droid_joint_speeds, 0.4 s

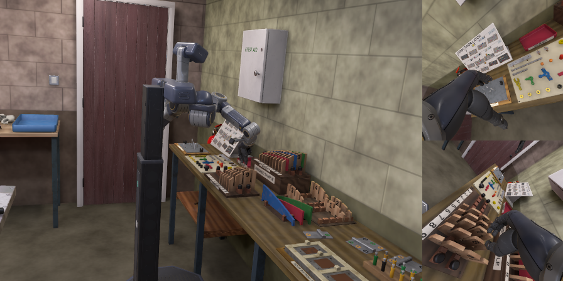R joints -53 96 110 120 -57 -104 -163, 378 -93 167, 26 8 -96, -1 100 8, 17, tips 15 31 124, 24 63 126, 6 62 125, -10 40 66, -22 39 60. L joints 107 59 -29 91 66 -109 -28, 221 611 289, -1 0 -100, -97 -26 1, 96, tips 15 12 123, 21 -106 124, 4 -106 125, -13 -107 122, -28 -104 102. Torso joints 671. Base. Camera -466 -1918 710, 33 92 -22, 95 -32 7

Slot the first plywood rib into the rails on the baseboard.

[0.00, 0.00, 0.00, 0.00, 0.00, 0.00, 0.00, 0.83, 0.000, 0.000, 0.000, 0.000, 0.000, 0.000, 0.000, 0.000, 0.000, 0.000, 0.000, 0.000, 0.000, 0.000, 0.000, 0.00, 0.00, 0.00, 0.00, 0.00, 0.00, 0.00, 0.00, 0.000, 0.000, 0.000, 0.000, 0.000, 0.000, 0.000, 0.000, 0.000, 0.000, 0.000, 0.000, 0.000, 0.000, 0.000, 0.000, -0.001, -0.001, 0.017]
